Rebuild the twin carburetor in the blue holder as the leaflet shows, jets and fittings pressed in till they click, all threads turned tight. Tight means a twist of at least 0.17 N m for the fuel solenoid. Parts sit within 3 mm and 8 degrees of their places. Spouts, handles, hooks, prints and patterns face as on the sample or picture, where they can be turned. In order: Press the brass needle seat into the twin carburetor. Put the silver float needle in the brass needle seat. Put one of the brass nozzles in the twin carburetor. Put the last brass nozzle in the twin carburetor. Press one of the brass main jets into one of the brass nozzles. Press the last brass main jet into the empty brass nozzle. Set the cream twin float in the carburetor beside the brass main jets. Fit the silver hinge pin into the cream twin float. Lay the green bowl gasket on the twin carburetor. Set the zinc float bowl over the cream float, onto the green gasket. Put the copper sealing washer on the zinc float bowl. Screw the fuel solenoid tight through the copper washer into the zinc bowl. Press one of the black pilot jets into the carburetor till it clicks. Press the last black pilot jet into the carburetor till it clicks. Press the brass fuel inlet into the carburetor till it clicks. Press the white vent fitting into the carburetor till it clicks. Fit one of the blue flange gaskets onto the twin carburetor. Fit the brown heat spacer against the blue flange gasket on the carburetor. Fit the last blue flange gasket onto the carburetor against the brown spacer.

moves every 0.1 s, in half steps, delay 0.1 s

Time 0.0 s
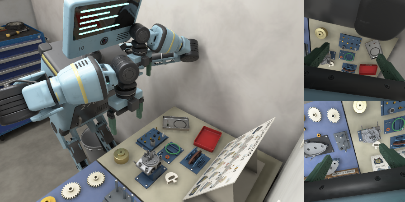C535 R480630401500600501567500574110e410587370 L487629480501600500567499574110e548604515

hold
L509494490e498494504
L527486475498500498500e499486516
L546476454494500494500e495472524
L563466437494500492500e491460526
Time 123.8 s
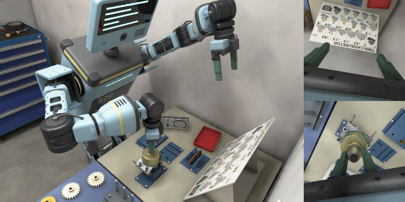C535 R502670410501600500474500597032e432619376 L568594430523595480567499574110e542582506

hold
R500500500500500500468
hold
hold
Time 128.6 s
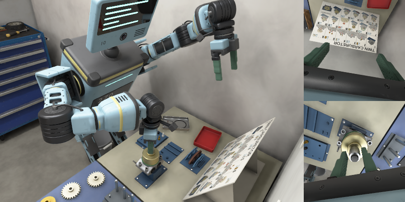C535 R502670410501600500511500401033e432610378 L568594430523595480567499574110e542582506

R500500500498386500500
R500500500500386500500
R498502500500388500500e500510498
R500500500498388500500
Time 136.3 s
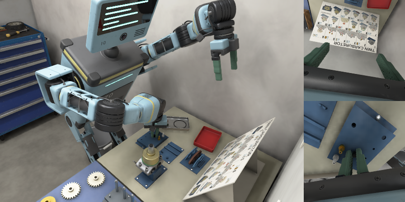C535 R507701464500600510400500495010e466618400 L568594430523595480567499574110e542582506

R495444480500508500500
R488442459500516500500
R483442435500526500500
R478444419500534500500
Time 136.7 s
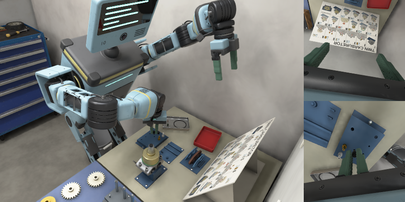C535 R505689455501600509400501507010e458611393 L568594430523595480567499574110e542582506

R475444411500538500500
R475444409500538502500
R475444411500538502500e420468462
R475446411500538502500e420470468
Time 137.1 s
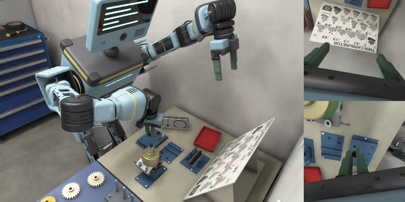C535 R500677436503600509406500534010e440604383 L568594430523595480567499574110e542582506

R475446409500538500500e420478472
R475450409500536500500e423484476
R475462411502536500500e427492480
R476478413500536502500
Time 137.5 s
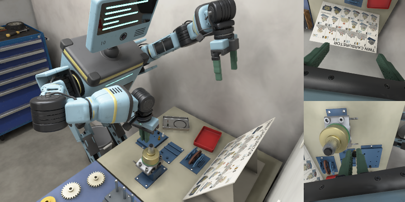C535 R495667417506599508419500559010e423600378 L568594430523595480567499574110e542582506

R478504427500532502500
R485528445500524500500
R492548468500512500500
R497552488498504500500
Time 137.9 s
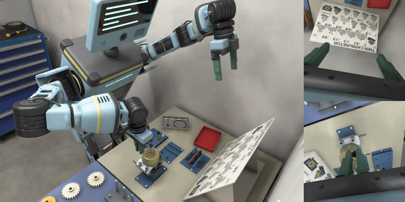C535 R491670405506599508431499572010e416603376 L568594430523595480567499574110e542582506

R500550498
R500542500
R500526502
hold
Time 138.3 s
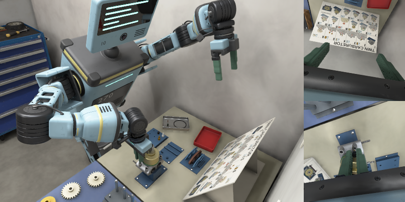C535 R491680404506600507431499572010e417607374 L568594430523595480567499574110e542582506

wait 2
R500500500
R500504500502500500500
R500508500
R500510500
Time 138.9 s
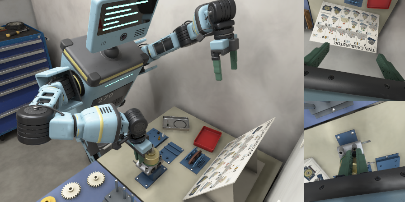C535 R491681404506600508431499572010e417609374 L568594430523595480567499574110e542582506

R500510500
R500510500
R500510500500500498500
R500510500
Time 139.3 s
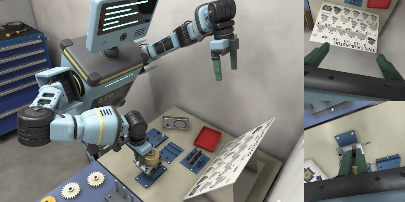C535 R491683404506599508431499572010e417610374 L568594430523595480567499574110e542582506

R500506500
hold
hold
R500502500
R500506500
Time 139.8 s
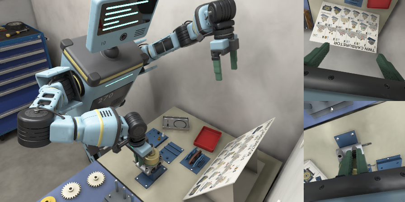C535 R491684404507599508431499572010e417610374 L568594430523595480567499574110e542582506

R500510500
R500516500e506500502
R500520500
R500524500
R500528500
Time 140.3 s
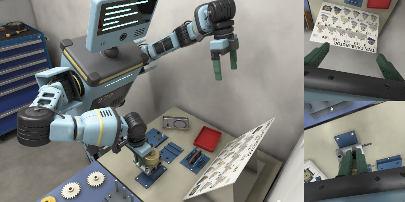C535 R491684405508599508431500572010e417610374 L568594430523595480567499574110e542582506

R502502498
hold
R502498500
hold
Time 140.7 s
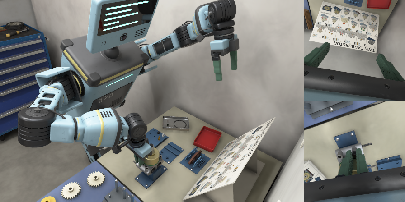C535 R491685405507599508431499572010e417610374 L568594429523595480567499574110e542582506

hold
hold
R500496500
R500496500500500500510
R500496500500500500508
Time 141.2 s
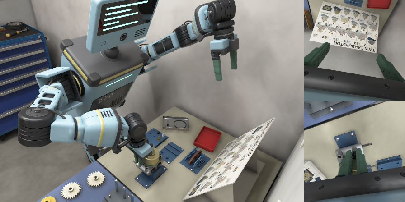C535 R491685405507599508431499572010e417610374 L568594429523595480567499574110e542582506

hold
R500500500
hold
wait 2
R500480500
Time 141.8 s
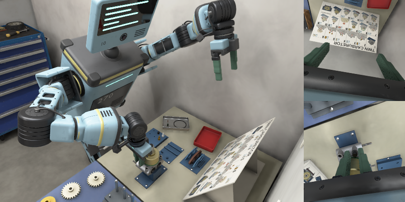C535 R491684405507599508431499572018e417609374 L568594430523595480567499574110e542582506

R500458500
R500442500
R500438504500498500500
R505430516500492500500
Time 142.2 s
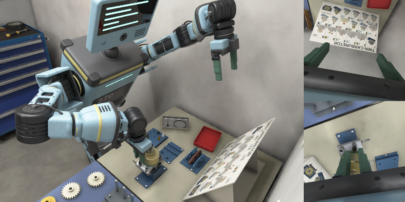C535 R491675405507599508431499572018e416605375 L568594430523595480567499574110e542582506

R510426530500482500504
R519442551500468500500e533468518
R526470573500456500500e551474521
R528508585500450502500
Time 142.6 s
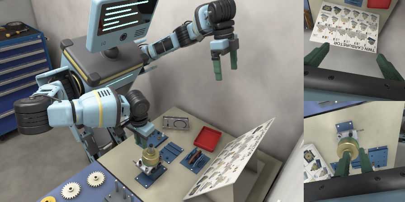C535 R493662411506599509422500562022e419600377 L568594429523595480567499574110e542582506

R528538587500448500500
R530552587500446500500
R530552587498446500500
R530552587498448500500
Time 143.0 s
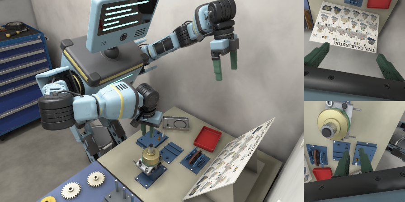C535 R500669432502599510403499523022e439602383 L568594429523595480567499574110e542582506

R528552587500448500500
R528552587500448498500
R528552587500448498500e577528552
R528552587500448500500e575530558
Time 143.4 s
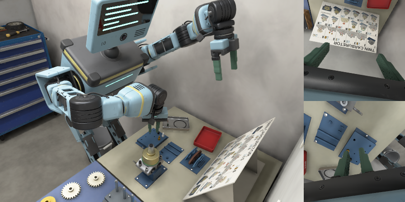C535 R507680451499600510401500484022e457609393 L568594429523595480567499574110e542582506

R528552583500448500500
R524552571500456498500
R519550555500468498500
R512544531500482498500
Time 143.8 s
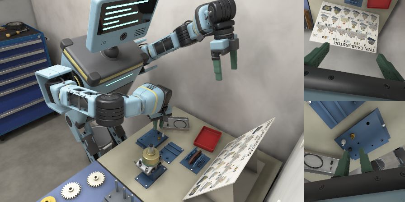C535 R512691467496600508413500451022e469617405 L568594430523595480567499574110e542582506

R505538512500492500500
R500524502
hold
hold
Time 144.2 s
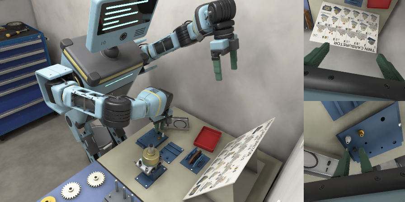C535 R513698470495600508416500446022e471620407 L568594429523595480567499574110e542582506

hold
R500518498
R500532498500502500478
R500526498
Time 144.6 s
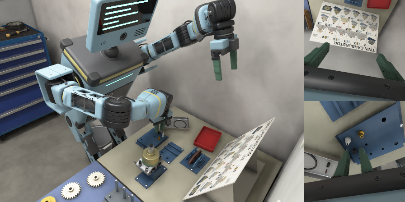C535 R513702470495600508416500446014e471622407 L568594430523595480567499574110e542582506

hold
hold
hold
hold
R500484498500498500500
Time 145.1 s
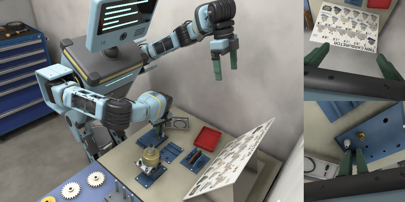C535 R513702470495600508416500446010e472622407 L568594430523595480567499574110e542582506

R500462494500494500500
R497448478500476500500 L500500500
R492446460500454500500
R491450444500438500500
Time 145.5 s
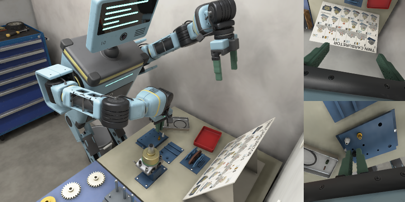C535 R512694467495600508423501436010e470619405 L568594430523595480567499574110e542582506

R491456438500428500500
R489462436500426500500
R489464434498424500500
R491464434498424502500e468484470
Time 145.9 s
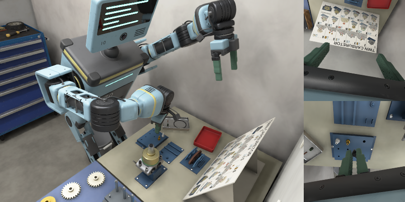C535 R510684451493600504472501404010e461615395 L568594430523595480567499574110e542582506

R493464436500424502500e467482474
R493464436500424500500
R491464434500424500500
R491464434500424500500
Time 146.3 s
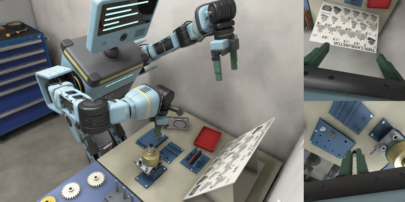C535 R508676437492600499528501404010e453612389 L568594430523595480567499574110e542582506

R493466436500426500500
R493470438500428500500
R493480446500436500500
R494510464500456500500
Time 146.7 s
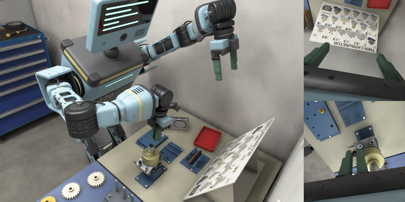C535 R507670425494600496568501427010e447611385 L568594430523595480567499574110e542582506

R497538482498476502500
R500548494e502518498
R502542498500498500500e502516498
R500524500e500510498
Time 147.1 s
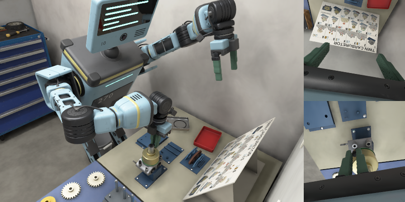C535 R506677422494600495579501439010e445615383 L568594430523595480567499574110e542582506

hold
hold
hold
hold
R502504498
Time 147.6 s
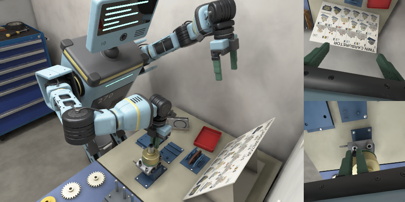C535 R506679422494600495579501439010e445616383 L568594430523595480567499574110e542582506

R502508498498500500500
R500510500
R500510500
R500510500
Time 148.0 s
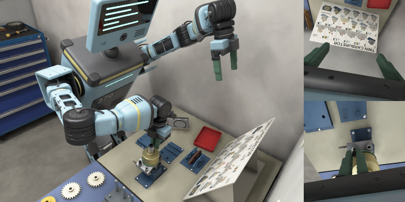C535 R507681422494600494579501439010e445617383 L568594430523595480567499574110e542582506

R500510500
R500512498
R500510500
R500506500
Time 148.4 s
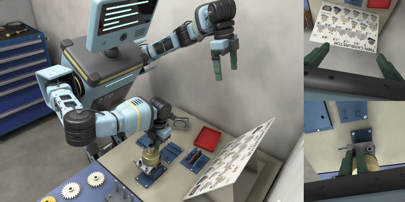C535 R507683422494600494579501439010e446618383 L568594430523595480567499574110e542582506

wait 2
R500504500
R500508498
R500514498
R500518498
R500524498
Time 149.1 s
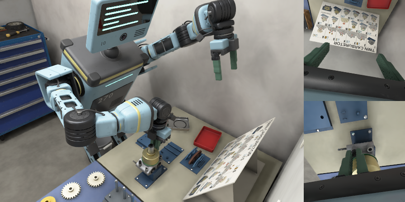C535 R507683422495600494579500439010e446618383 L568594430523595480567499574110e542582506

R500528498
R502502498
R500500498
hold
